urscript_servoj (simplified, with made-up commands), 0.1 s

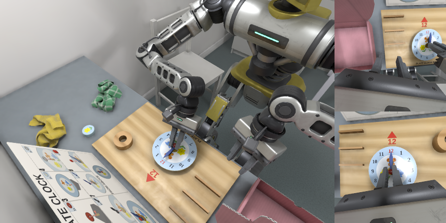R joints 52 29 -70 118 -143 91 61, 427 -51 786, 44 12 -89, 26 -96 0, 12. L joints 80 49 -77 130 -108 91 65, 391 144 880, 30 -7 -95, -23 -97 0, 35. Torso joints 317. Base. Camera 693 193 1387, -44 -46 -77, -72 70 -1
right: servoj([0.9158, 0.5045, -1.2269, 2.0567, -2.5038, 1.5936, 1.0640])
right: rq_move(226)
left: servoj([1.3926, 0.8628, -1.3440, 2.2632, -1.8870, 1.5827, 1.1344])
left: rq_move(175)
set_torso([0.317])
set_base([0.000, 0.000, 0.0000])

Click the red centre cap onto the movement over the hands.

right: servoj([0.9115, 0.5049, -1.2295, 2.0533, -2.5086, 1.5883, 1.0631])
right: rq_move(194)
left: servoj([1.3907, 0.8632, -1.3454, 2.2636, -1.8894, 1.5813, 1.1347])
set_base([0.000, 0.000, 0.0004])
